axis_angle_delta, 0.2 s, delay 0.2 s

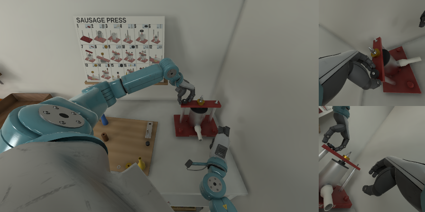R 497 129 157, 77 34 -54, 55 6 83, 40, tips 15 19 124, 21 74 125, 4 74 125. L 538 350 195, -1 1 -100, -97 25 1, 39, tips 15 -20 124, 24 -73 125, 6 -73 125. Base. Head 47 42. Camera 91 61 627, 50 54 -67, 74 -68 0

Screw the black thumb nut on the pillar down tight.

right position: 0.0 0.0 0.0; gripper: 4.0; thumb: 0.0 0.0 0.0; middle: 0.0 0.0 0.0
left position: 0.0 0.1 0.0; rotation: -0.01 -0.01 1.00 27.5; gripper: 2.2; thumb: 0.0 -1.1 0.0; index: 0.0 0.9 0.0; middle: 0.0 1.1 0.0
base: 0.0 0.0 0.0
